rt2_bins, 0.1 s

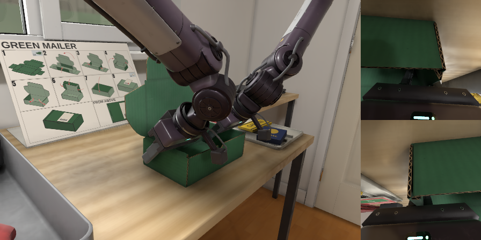R 459 -190 26, 66 0 -75, 1 100 0, 9. L 461 14 33, 67 5 -74, -1 100 7, 35. Base. Camera 78 354 276, 64 -70 -30, -73 -68 4

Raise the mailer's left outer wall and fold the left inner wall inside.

0 128 128 128 128 128 128 254 128 128 128 123 127 128 255 128 128 128
